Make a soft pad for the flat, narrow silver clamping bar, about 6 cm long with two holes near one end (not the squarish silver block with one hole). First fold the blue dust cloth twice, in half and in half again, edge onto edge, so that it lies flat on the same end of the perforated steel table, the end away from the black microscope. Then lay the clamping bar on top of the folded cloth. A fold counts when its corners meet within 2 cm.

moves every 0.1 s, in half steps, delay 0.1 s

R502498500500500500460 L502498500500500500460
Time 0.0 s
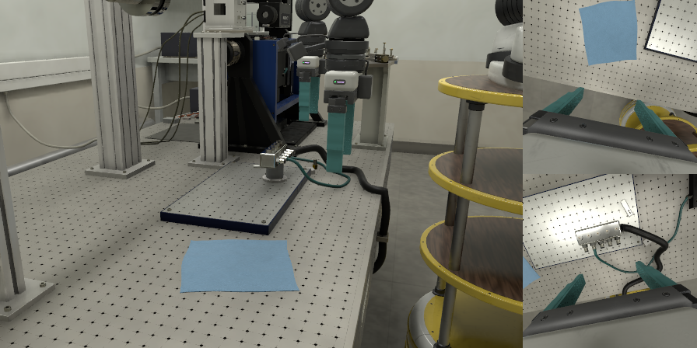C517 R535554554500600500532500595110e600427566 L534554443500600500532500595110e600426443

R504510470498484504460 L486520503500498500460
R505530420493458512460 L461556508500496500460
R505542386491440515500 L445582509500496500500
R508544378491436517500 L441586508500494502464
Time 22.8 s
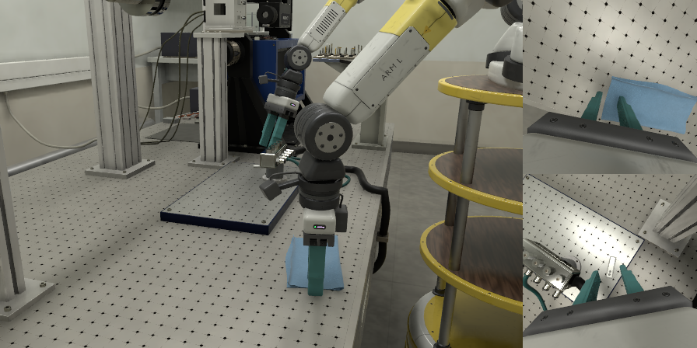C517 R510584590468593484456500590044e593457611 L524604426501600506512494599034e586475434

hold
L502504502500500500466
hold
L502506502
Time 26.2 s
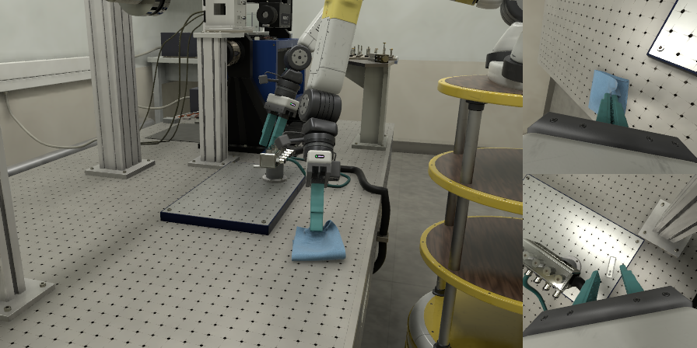C517 R510583590468593484456500590044e593456611 L530598467493582444509557582003e562457516

L503518512
L504508504
hold
hold
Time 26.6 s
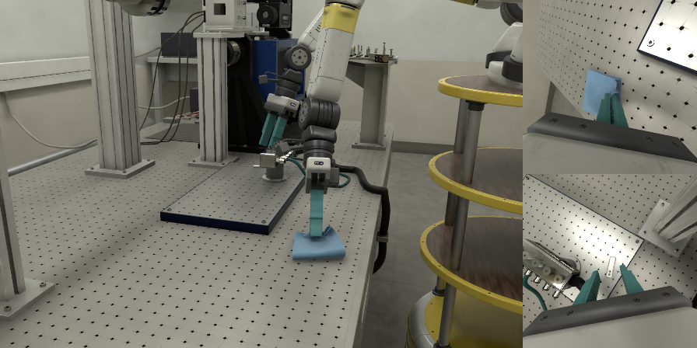C517 R510583590468593484456500590044e593457611 L530601469493582443510557581003e562462519

L502494502500500502523
L502490504
L502490504500500500500
L504492504
L503482514508500499500
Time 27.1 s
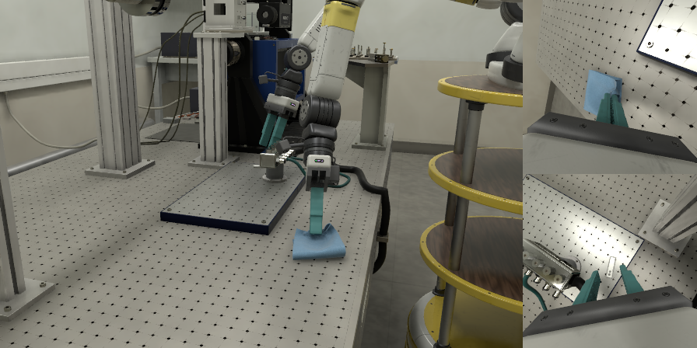C517 R510583590468593484456500590044e593457611 L530600469492582443509557581009e562461520

L500472526518500497492
L491476517534498496500
L480488505549500493483
L466494492557500492500e517484291
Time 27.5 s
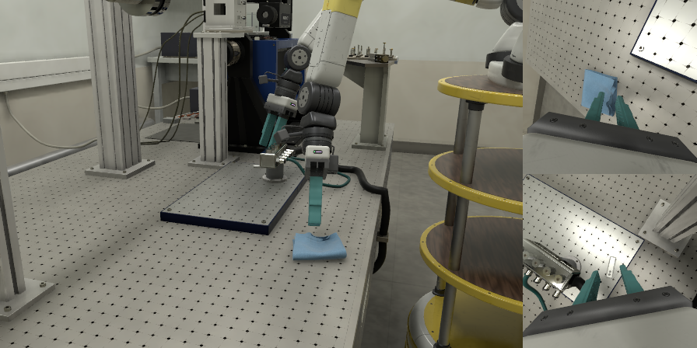C517 R510584590468593484456500590044e593457610 L529596473494589455510545589026e563452509

L461496487559500492483e531514288
L467506488548500495500e533542330
L479522491532500498500e523556389
L490536497518500499500e507558444
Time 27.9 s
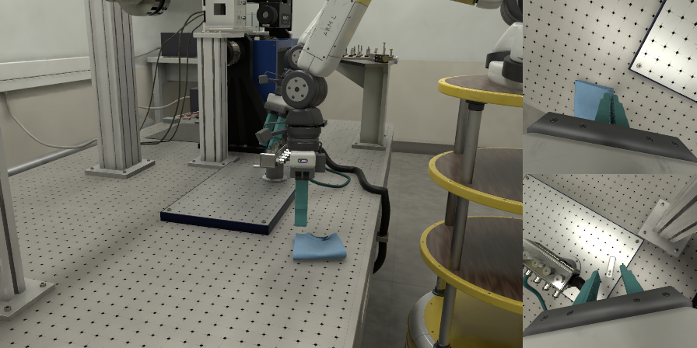C517 R510583591468593484456500590044e593457611 L522596471500600492512508599006e568453469

R502500502 L498538500
L502526500
R504498502 L502510500500500502497
hold
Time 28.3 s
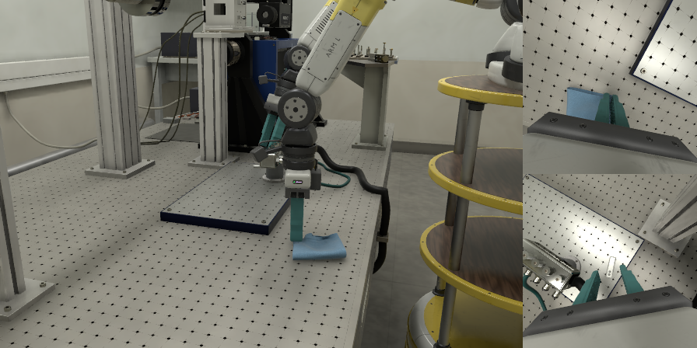C517 R510584591468593484456500590044e593457611 L520603471500600500512500599006e569462462

R502498500
L502500500500500500509
R502498500
L502498500
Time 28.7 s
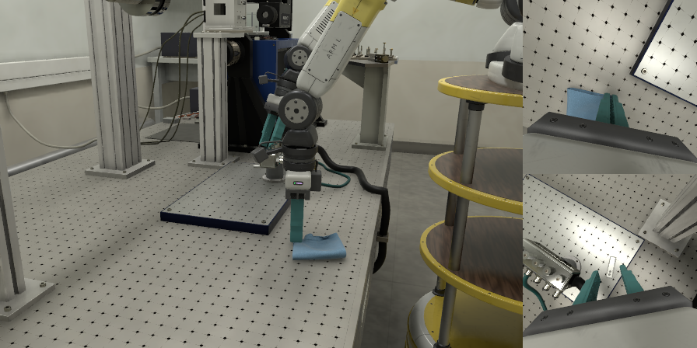C517 R510584590468593484456500590044e593457611 L520603471500600500512500599000e569462462

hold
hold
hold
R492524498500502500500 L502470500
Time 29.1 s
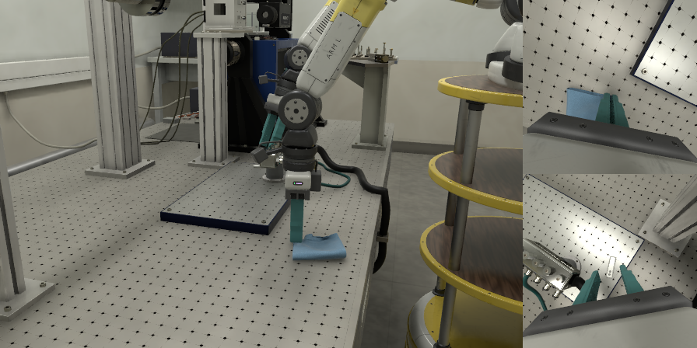C517 R510584590468593484456500590044e593457611 L520603471500600500512500599005e569462462

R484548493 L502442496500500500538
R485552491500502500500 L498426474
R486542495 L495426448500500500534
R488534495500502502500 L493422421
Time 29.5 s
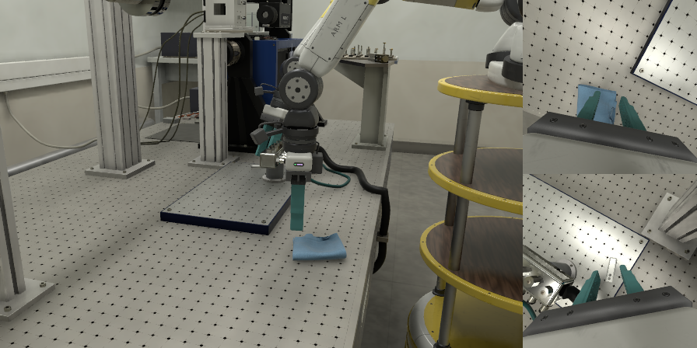C517 R507593589468593484457500590044e591465608 L520591467500600500512500599053e572454460

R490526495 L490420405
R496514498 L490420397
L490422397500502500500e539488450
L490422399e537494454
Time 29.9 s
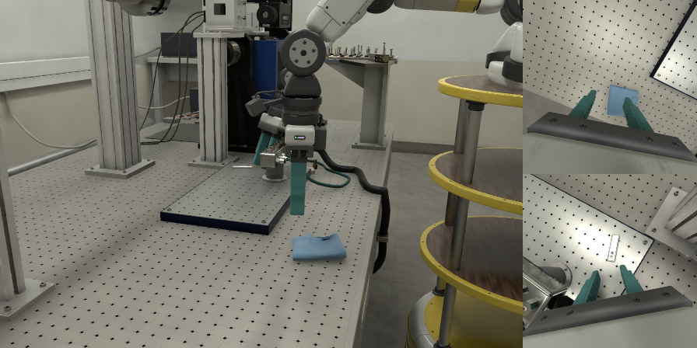C517 R505598588468593484457500590044e589472607 L517575446500600500512500599060e581446450

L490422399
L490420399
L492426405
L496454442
